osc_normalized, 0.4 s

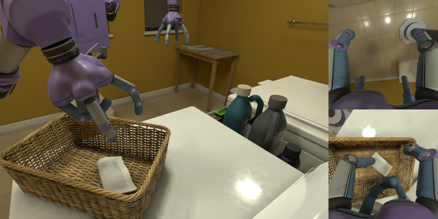R 603 -554 169, 20 23 -95, 75 -66 0, 70, tips 0 -45 179, 84 0 179, 0 44 178, 26 0 114. L 444 406 227, 0 0 -100, 0 -100 0, 195, tips 0 110 179, 110 0 179, 0 -110 179, -110 0 179. Camera 870 -865 427, -31 82 -48, 93 36 1

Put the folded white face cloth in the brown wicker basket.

[-0.071, 0.039, 0.245, -0.005, -0.012, 0.001, 0.28, 0.000, 0.000, 0.000, 0.000, 0.000, 0.000, 0.000, 0.000, 0.000, 0.000, 0.000, 0.000, 0.000, 0.000, 0.000, 0.000, 0.000, 0.000, -1.00, 0.000, 0.000, 0.000, 0.000, 0.000, 0.000, 0.000, 0.000, 0.000, 0.000, 0.000, 0.000]
